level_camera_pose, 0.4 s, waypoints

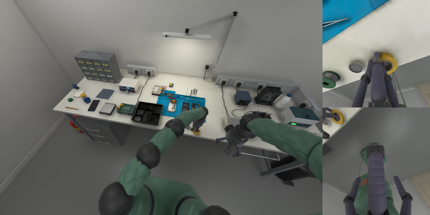R 363 660 260, 0 100 0, 98 0 -20, 102. L 297 938 529, 0 100 0, 98 0 -19, 17. Camera 956, 0 77 63, 100 0 0
R591665315500600500598500480102 L574734382500600500598500481017

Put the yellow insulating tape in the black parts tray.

L573722383500600500598500481012
